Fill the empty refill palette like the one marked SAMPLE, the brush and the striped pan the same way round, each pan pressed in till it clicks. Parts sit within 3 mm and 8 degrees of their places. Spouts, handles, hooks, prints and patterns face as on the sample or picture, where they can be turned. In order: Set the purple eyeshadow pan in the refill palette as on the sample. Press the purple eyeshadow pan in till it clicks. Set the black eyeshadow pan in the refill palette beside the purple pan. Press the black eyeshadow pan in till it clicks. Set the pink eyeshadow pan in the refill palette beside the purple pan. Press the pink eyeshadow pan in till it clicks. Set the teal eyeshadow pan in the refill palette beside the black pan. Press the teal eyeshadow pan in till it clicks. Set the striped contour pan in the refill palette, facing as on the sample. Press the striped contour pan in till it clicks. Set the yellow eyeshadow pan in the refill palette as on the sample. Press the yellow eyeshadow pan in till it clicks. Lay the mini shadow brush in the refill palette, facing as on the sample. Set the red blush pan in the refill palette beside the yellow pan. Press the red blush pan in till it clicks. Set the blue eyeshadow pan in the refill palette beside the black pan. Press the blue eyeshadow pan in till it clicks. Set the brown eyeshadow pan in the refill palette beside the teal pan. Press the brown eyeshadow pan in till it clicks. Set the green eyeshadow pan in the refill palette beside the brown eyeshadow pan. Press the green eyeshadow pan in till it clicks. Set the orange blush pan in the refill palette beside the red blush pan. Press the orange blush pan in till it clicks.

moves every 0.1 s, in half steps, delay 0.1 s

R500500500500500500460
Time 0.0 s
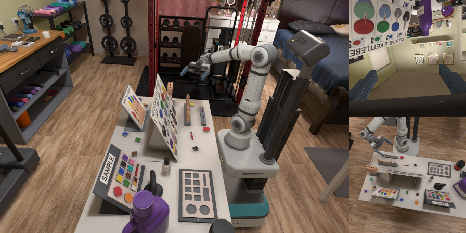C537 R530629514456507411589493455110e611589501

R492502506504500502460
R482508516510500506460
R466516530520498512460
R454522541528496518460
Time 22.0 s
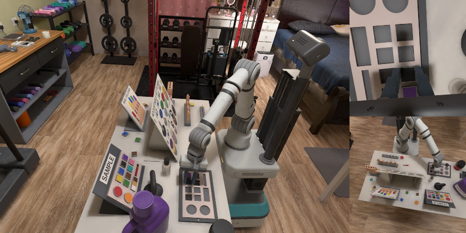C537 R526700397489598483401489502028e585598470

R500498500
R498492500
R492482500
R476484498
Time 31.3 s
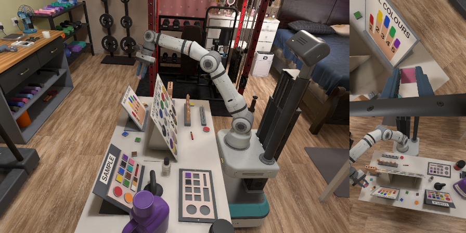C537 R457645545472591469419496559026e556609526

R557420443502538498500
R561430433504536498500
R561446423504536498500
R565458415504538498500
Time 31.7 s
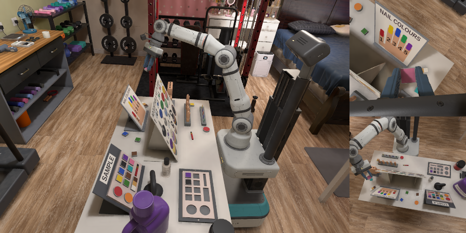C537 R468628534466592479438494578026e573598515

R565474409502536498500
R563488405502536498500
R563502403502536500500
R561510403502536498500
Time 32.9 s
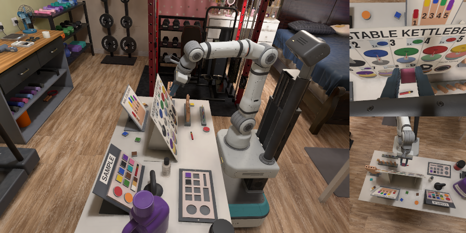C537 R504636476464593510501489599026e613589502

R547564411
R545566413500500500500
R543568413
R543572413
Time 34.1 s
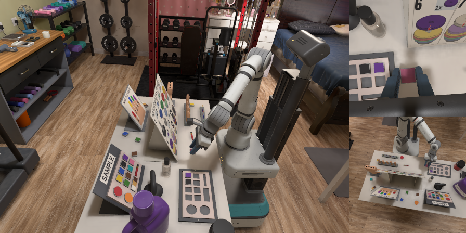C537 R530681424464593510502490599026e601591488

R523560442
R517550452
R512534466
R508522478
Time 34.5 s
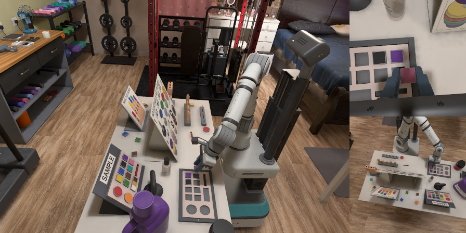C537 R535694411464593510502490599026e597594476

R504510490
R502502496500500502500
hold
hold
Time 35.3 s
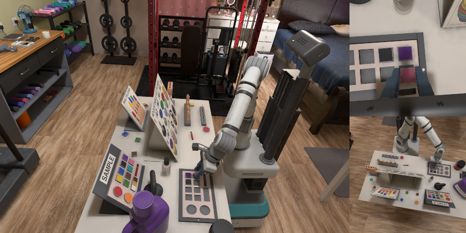C537 R535698408464593510502490599026e594595472

R492506496
R494506494
R496506496
R496506500
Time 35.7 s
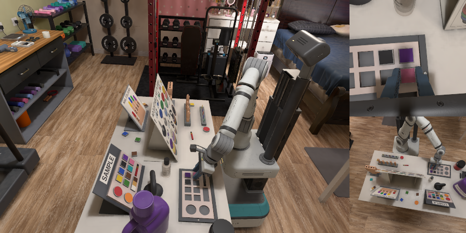C537 R534699408465593510502490599026e594596471

R496504500
hold
hold
R496502500498500502510
R498504500498500502508
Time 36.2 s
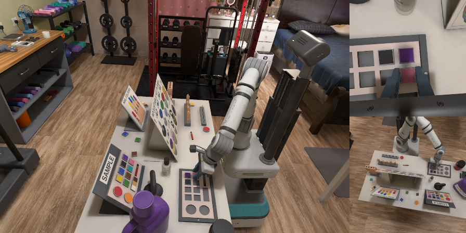C537 R534699408465593510502490599026e593596471

R498502500
R502498500
R502490502
R500484508
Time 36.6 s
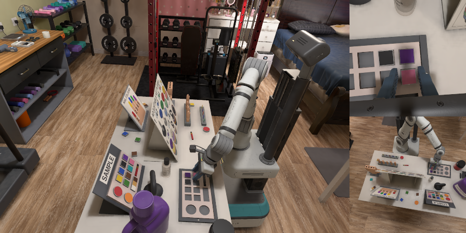C537 R533700408464593509502491600034e594596471

R498484526
R498492540
R500502532
R500510512
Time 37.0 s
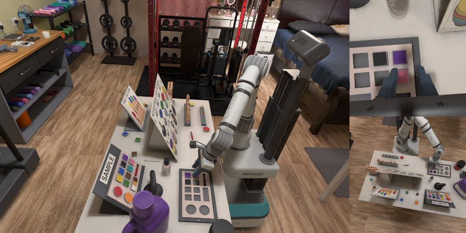C537 R533697413464593509502491600034e596594476

R500516500
R500518500
R500522500
R500524502
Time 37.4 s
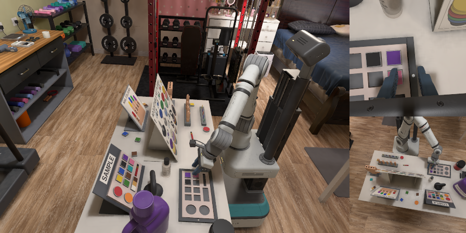C537 R533699414464593508502492600034e595594475

R500524502504498498500
hold
hold
R500506502506502498500
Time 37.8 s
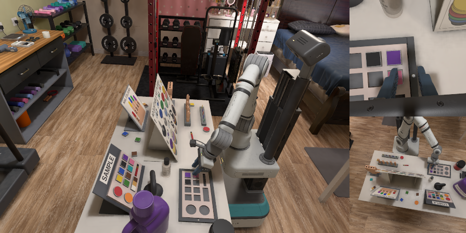C537 R533699414463593507502493600034e595594476

R500488508506504496500
R498462524504514498500
R497438546500524498506
R497426568500536498500
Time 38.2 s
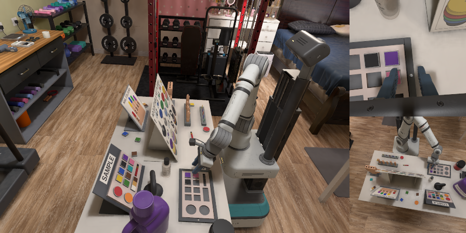C537 R533696416465593511506491599034e596594477

R495424584500542498500
R495426594500548500500
R495432600498550500500
R493440604498552500500
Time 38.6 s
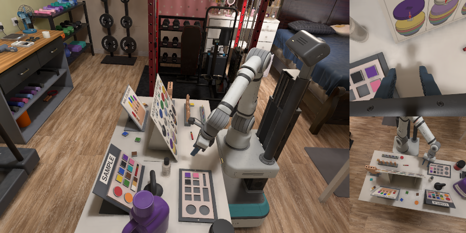C537 R532681432470593519534492594040e602591489

R491446608500554500500
R487452610500556500500
R485456612498556500500
R483458612498556500500
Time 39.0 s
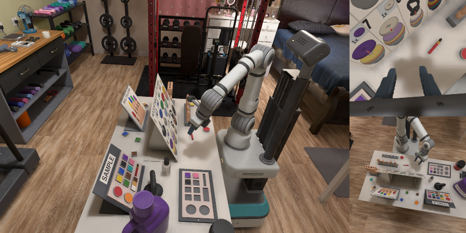C537 R530669454479594527566493575040e608589499

R481460612500558500500
R479464612500558502500
R475466612500558502500
R473468612500558502500
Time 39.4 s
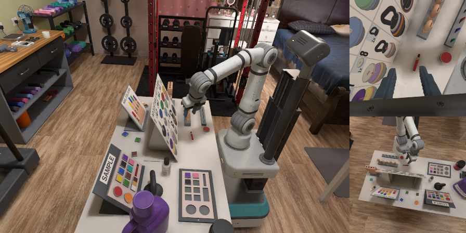C537 R527661477491595531590494543040e613589502

R469472610500558502500
R469476610500558502500
R467476608498558502500
R461478608498558502500
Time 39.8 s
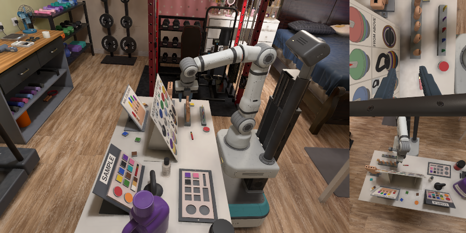C537 R521655502505595531600496498040e608589501

R459480609500558502500
R455486609500558502500
R453488607500556504500
R449492607500554504500
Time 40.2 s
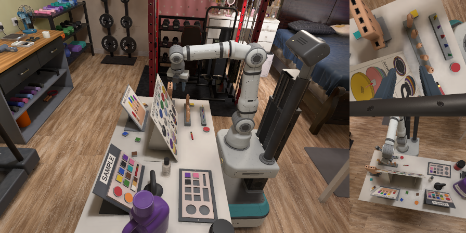C537 R514651521514596526593496463040e598590502

R447496605500554504500
R443506603500554504500
R439514599500552504500
R437524593500550504500
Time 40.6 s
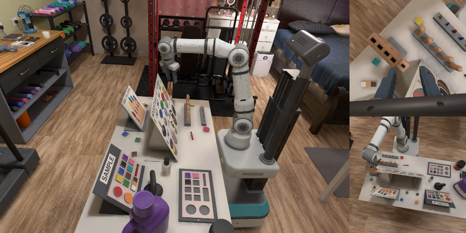C537 R503650542520596518572498430040e581594509

R435538587500550504500
R437560573500548504500
R441578557500546504500
R450596537502544504500
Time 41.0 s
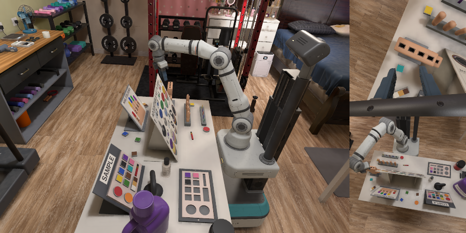C537 R490658560523597509543499410040e563604520

R462606518502540504500
R478606504502530504500
R488600494500518504500
R496584488500508502500
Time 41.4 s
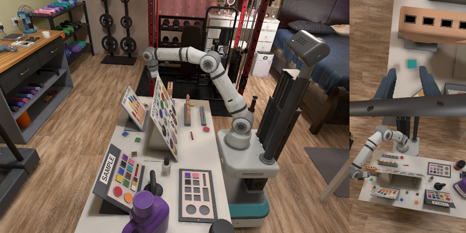C537 R482679565523597504516500401040e554611526

R498568488
R500548492
R502530494
R502514496
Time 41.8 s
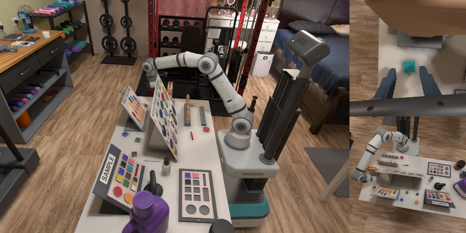C537 R481694563522598503512500401040e551613526

hold
R500500500
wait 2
R502508502
R504518502500502500500
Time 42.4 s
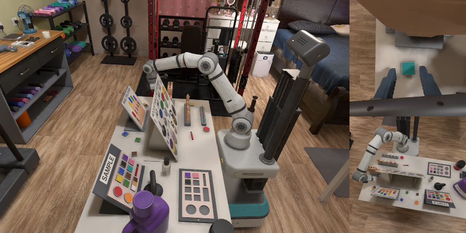C537 R481696563522598503512500401040e551613526

R504524504500504500500
R504522502
R504518502
R502512500500500500481
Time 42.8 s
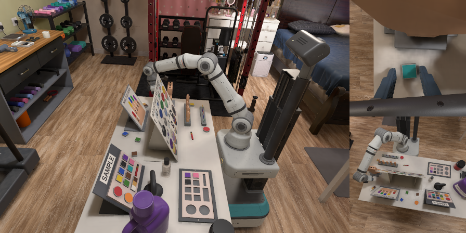C537 R482700563522598503511500401040e551614527

hold
R500502498
R500500496
hold
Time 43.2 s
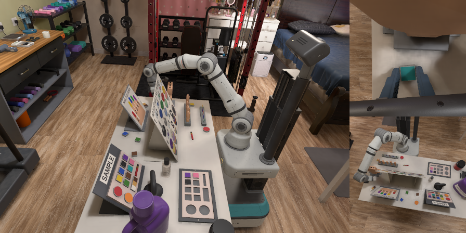C537 R482701563522598503511500401027e550614527

hold
R500500500500500500494
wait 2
R500484502
R498464504
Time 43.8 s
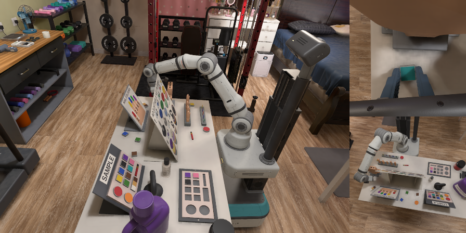C537 R482701563522598502511500401026e550614527

R498440506500498500500
R498424508500494500500
R500406508500484502500
R504392506500474502500
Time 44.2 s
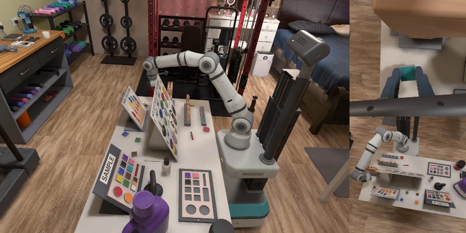C537 R482688564522598503514500401026e552612526

R512386500498466500500
R518388494498462500500
R528394484498460502500
R538398472498458502500
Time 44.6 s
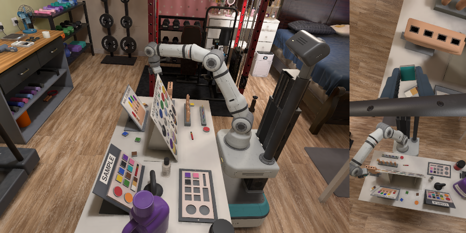C537 R484666564519598507537500407026e558608524

R551414455498456500500
R559432439498456500500
R565454423496454500500
R563472413496454500500
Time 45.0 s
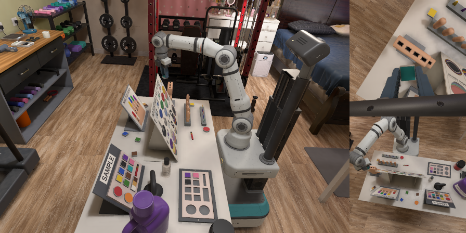C537 R495649554515598512564499423026e571599516

R561492407496454500500
R559502405496452500500
R555510403496450500500
R549516401496450498500
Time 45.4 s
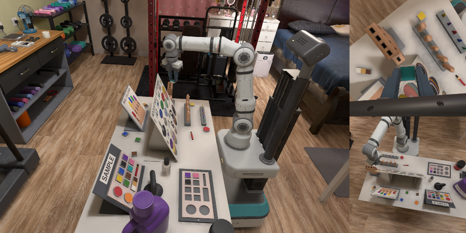C537 R508648534511598514586498450026e590592506

R545520397496450498500
R543522397496450498500
R541526397498450500500
R537528398498450498500
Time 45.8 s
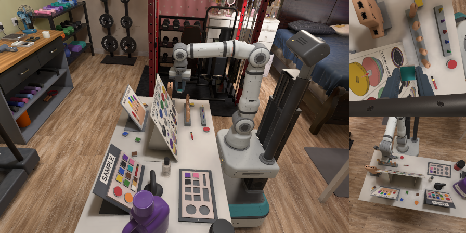C537 R517652513506599516599496484026e605590502

R535530396496450498500
R531532396496448498500
R529532396498448498500
R527534394498448498500
